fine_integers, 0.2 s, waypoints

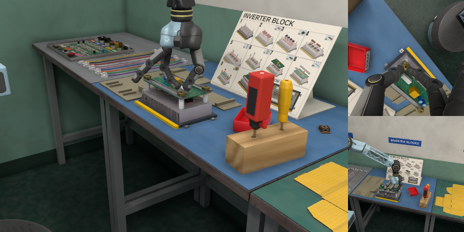R 574 -359 122, 0 0 -100, -64 76 0, 5, tips 0 -17 178, 30 126 156, 0 11 177, -30 129 153. Base. Camera -87 -1140 457, 58 71 -40, 78 -63 0
57392,-35904,12165,10774,-29506,-44,462,0,-1675,17772,3034,12556,15581,0,1117,17664,-3034,12928,15250,0,0,0

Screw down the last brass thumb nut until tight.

57402,-35902,11952,11797,-29110,-44,3792,0,-3675,17572,3034,12516,15619,0,3917,17564,-3034,12428,15650,4,-1,3
